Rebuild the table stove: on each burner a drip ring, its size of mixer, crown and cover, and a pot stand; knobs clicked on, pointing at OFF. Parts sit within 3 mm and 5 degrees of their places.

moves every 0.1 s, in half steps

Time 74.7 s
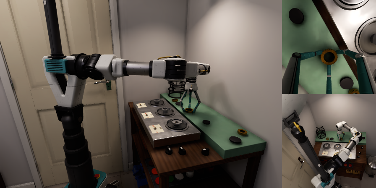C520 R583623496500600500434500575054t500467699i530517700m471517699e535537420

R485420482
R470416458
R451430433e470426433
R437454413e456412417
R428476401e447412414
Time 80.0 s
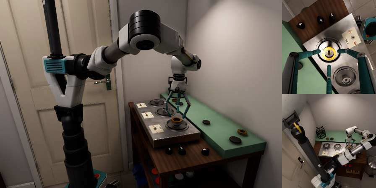C520 R550608449500600500434500575068t500460699i535521700m465520699e502499382

B488490501
B476479502
B466470503
B460464504
B459464504
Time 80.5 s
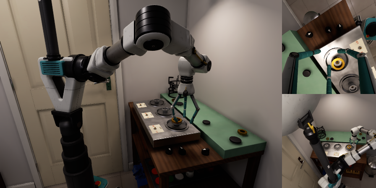C520 R557608431500600500433500574068t500460699i535521700m465520699e509500367

B463468503
B472477502
B484488501
hold
hold
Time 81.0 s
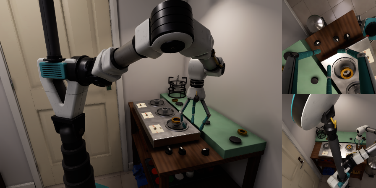C520 R562608419500600501433499574068t500460699i535521700m465520699e514499351

hold
hold
hold
hold
hold
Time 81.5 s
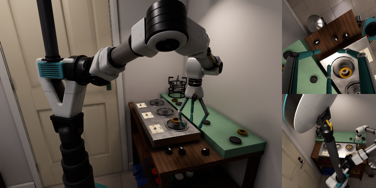C520 R561608420500600500433500574068t500460699i535521700m465520699e514499352

hold
hold
hold
R518492502
R543490504
R576490507
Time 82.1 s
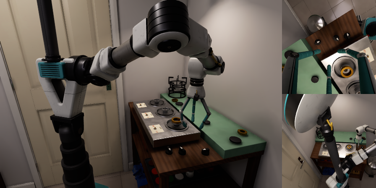C520 R564608420500600500433499574068t500460699i535521700m465520699e515500353

R599492508501502498500
R617496510
R627496512e566552548
R633498512e570560556
R635498512e567564559
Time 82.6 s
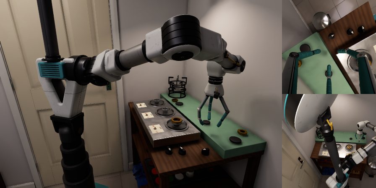C520 R588607422500600501433499575068t500460699i535521700m465520699e527507361

R636498511499502496500e568566568
R636498511
R636498511500502494500
R631502511
R617518510
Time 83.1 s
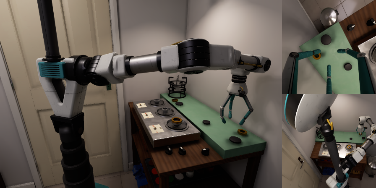C520 R614607424501600501434500575068t500460699i535521700m465520699e540521376

R595538507
R563552502
R534552501
R511538498
R501520498
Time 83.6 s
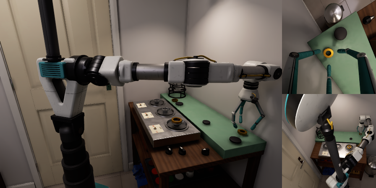C520 R631616426501600501434500575068t500460699i535521700m465520699e546535389

hold
hold
hold
hold
R494516498t500503500i498498500m502498500
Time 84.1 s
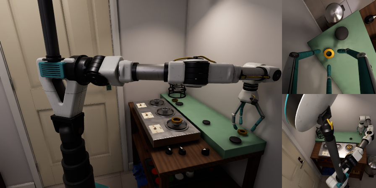C520 R631618426502600501434501575068t500460699i535521700m465520699e546536390

R494534498t500505500i496497500m504497500
R494542498t500505500i496497500m504497500
R496536499t500502500
R494520498t500506499i491495498m509495498
Rt500502500i497498500m503499500
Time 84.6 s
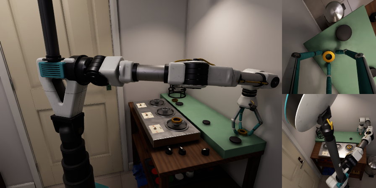C520 R631625426502600501434501575049t500468699i527515699m474515698e547538391

Rt500499500i501501500m499501500
hold
hold
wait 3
R495496496
R493494496
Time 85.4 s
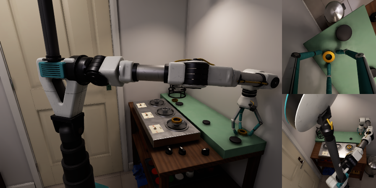C520 R631625426502600501434501575056t500465699i530517699m471517699e547538391

hold
hold
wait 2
Rt500504500i496498500m504498500
hold
Rt500504500i496498500
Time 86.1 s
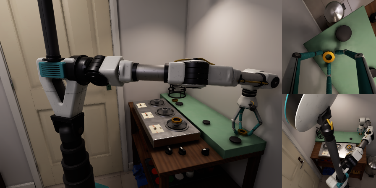C520 R631625425502600501434501575049t500469699i527516699m474515699e546537390

Rt500504500i496498500m503498500
Rt500504500i496498500m503498500
Rt500504500i496498500m503498500
Rt500499500i496498500m499500500
Ri501500500
Rt500505499i496497499m506497499
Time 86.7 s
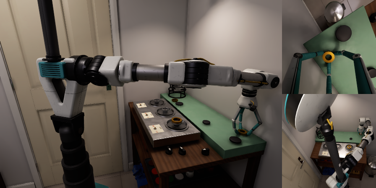C520 R631625425502600501434501575040t500473699i522513699m477514699e546537390

Rt500510498i490494497m512493497
Rt500513497i485491495m516491496
Rm514491496
R494490498t500511497
R494476498i486492496
R494454498
R492430497
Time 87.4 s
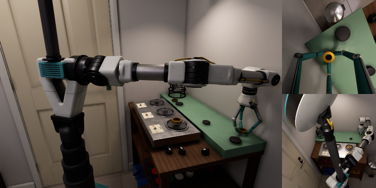C520 R631621425502600501434501575038t500474699i521512699m477514699e546536390

R480414508
R459406522
R435416541
R412442559
R396470570e484470467
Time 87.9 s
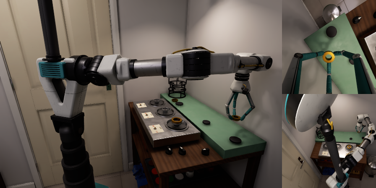C520 R621606433503600500434502575038t500474699i521512699m477514699e544527383

R389488576
R388494580
R386496579
R387496578
R389496578
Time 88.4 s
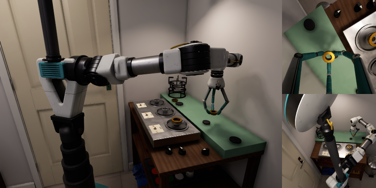C520 R598605449503600500434502575038t500474699i521512699m477514699e541522378

R389496578
R388496580
R388496580
R389496578
R391496579
